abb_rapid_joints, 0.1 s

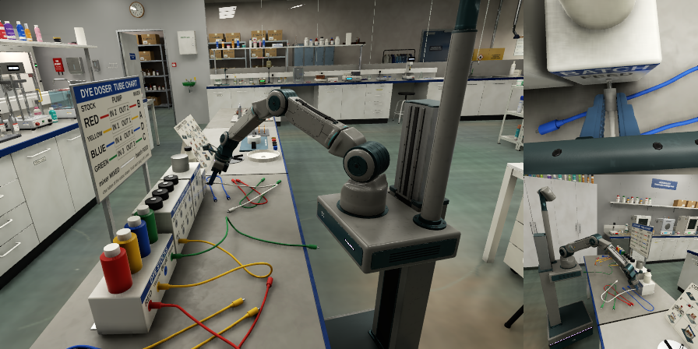R joints 57 60 5 69 26 34 -63, 530 -549 56, 44 -10 -89, -21 -98 0, 14. Torso joints 553. Base. Camera 581 835 599, -20 -91 -35, -97 22 -3
MoveAbsJ [57.3,59.7,4.5,68.6,25.6,34.4,-62.6], vmax, fine, tool0;
g_MoveTo 13.7;
Set_torso [553.4];
Set_base [0.0,0.0,0.0];

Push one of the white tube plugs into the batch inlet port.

MoveAbsJ [56.2,61.2,3.9,65.7,25.3,35.6,-61.2], vmax, fine, tool0;
g_MoveTo 0.0;
